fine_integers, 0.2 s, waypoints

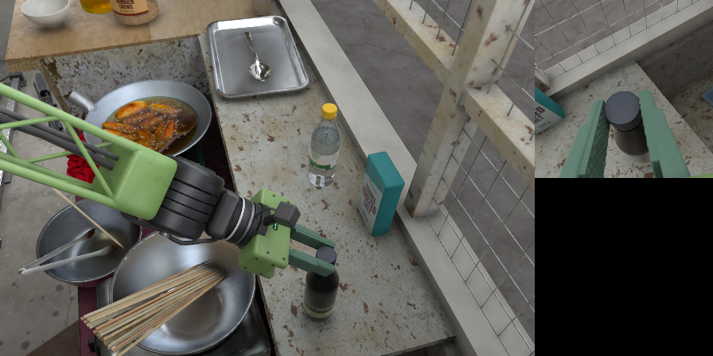R 1244 -65 190, 80 -28 -53, -33 -94 -1, 29. Base. Camera 1070 -384 774, 16 64 -75, 97 -25 -1
124358,-6545,18988,25800,-4462,14330,2864,0,0,0

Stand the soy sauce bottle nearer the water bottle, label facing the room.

123979,-6098,18988,24937,-6131,13859,2459,-2,13,-1
